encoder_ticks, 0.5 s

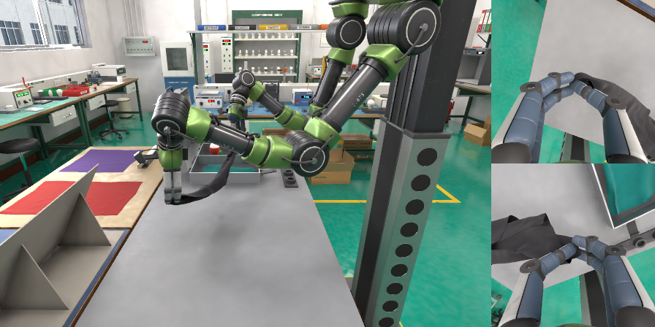R joints -4 9 120 36 -104 135, 499 -131 258, 0 0 -100, -41 -91 0, 0, tips 0 -4 141, 12 7 145, -12 8 144. L joints 16 33 84 37 -107 105, 652 331 257, 5 10 -99, 31 -95 -8, 0, tips 0 5 141, 12 -7 144, -12 -5 144. Torso joints 715. Base. Camera 457 1003 634, 1 -92 -39, -100 0 -1
2007,2154,3416,2460,860,3583,0,0,-4,141,12,7,145,-12,8,144,2230,2424,3008,2470,825,3243,0,0,5,141,12,-7,144,-12,-5,144,715,0,0,2048

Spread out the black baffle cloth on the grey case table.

2030,2072,3494,2487,830,3538,0,0,12,131,12,-9,136,-12,-8,136,2225,2366,3075,2479,915,3436,0,0,-14,130,12,10,136,-12,9,136,715,0,0,2048
